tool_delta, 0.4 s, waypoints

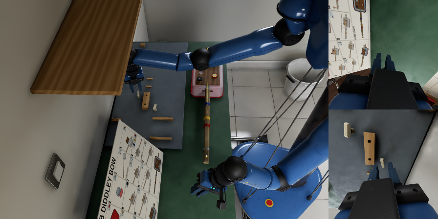R -222 1067 930, 0 100 0, -98 0 -20, 29. L 41 1033 382, -53 85 0, 84 53 -14, 15. Base. Camera 1142, -6 80 59, 100 8 0

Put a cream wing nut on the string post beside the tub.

R500497538500500501497 L500501500 B500500500
